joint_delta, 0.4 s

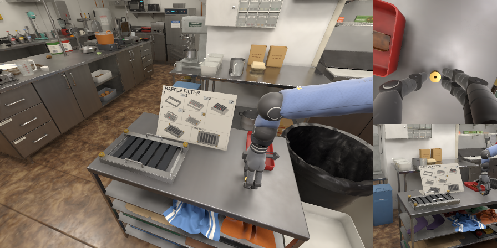R joints 117 60 -129 133 -71 1 -6, 538 -353 23, -1 1 -100, -96 27 1, 32, tips 0 -28 176, 15 27 178, -15 27 178. Torso joints 652. Head -9 35. Camera 142 -21 634, 80 -12 -58, -15 -99 0

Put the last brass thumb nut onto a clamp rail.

R499501500499501498499491t500504500i500494500m500495500
